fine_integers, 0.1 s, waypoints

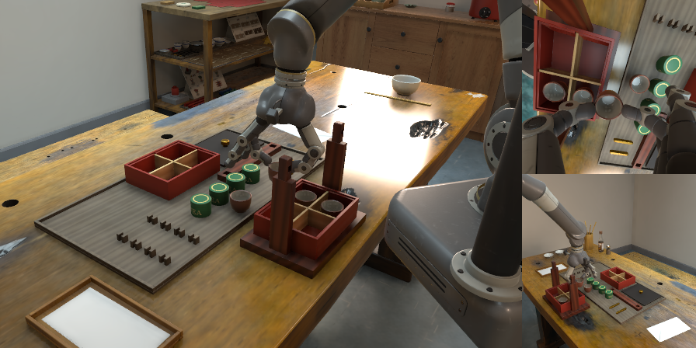R 419 254 123, -1 6 -100, 64 76 4, 38, tips 0 -32 158, 30 100 175, 0 29 160, -30 94 177. Base. Camera -400 562 567, 84 -27 -47, -29 -96 4
41931,25381,12343,-10682,-29237,-819,3849,0,-3246,15845,3034,9960,17480,0,2932,16041,-3034,9423,17665,0,0,0

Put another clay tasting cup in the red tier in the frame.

36915,26417,12343,-3110,-30581,-668,2377,0,-2439,15512,3034,9935,17494,0,1556,15456,-3034,9412,17674,1,0,10
